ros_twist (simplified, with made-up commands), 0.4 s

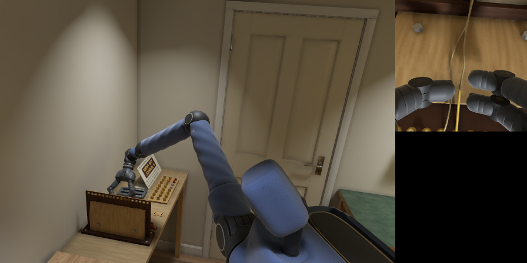R 453 -921 174, 29 63 -72, -91 41 0, 13, tips 0 -19 159, 15 17 160, -15 17 160. Base. Camera 442 475 1073, -26 -91 -33, -97 25 7

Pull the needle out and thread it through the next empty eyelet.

twist: {linear: {x: 0.000, y: 0.000, z: 0.000}, angular: {x: 0.00, y: 0.00, z: 0.00}}
gripper: {position: 0.000}
thumb: {thumb_x: 0.000, thumb_y: 0.020, thumb_z: 0.001}
index: {index_x: 0.000, index_y: -0.020, index_z: 0.001}
middle: {middle_x: 0.000, middle_y: -0.020, middle_z: 0.001}
cmd_vel: {linear: {x: 0.000, y: 0.000}, angular: {z: 0.000}}
